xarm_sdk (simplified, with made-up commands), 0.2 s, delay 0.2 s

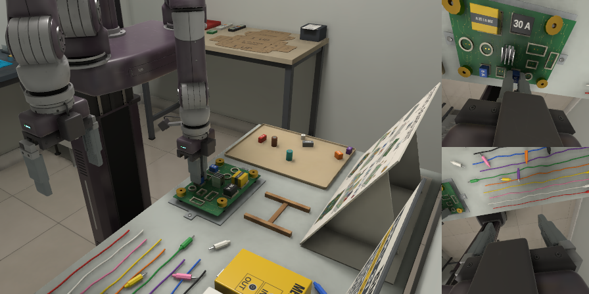R 298 -428 243, 0 1 -100, 0 -100 -1, 94. L 303 -90 44, 0 0 -100, -1 -100 0, 14. Base. Camera 833 -740 606, -50 71 -50, 82 57 -2
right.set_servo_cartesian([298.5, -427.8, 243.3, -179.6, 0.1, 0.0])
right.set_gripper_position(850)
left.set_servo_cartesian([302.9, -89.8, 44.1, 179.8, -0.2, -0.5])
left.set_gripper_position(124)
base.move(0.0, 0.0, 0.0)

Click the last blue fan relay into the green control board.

right.set_servo_cartesian([298.8, -427.8, 243.5, -179.6, 0.1, 0.0])
left.set_servo_cartesian([302.8, -87.7, 41.7, 179.9, -0.2, -0.5])
left.set_gripper_position(0)
base.move(-0.1, 0.0, 0.0)
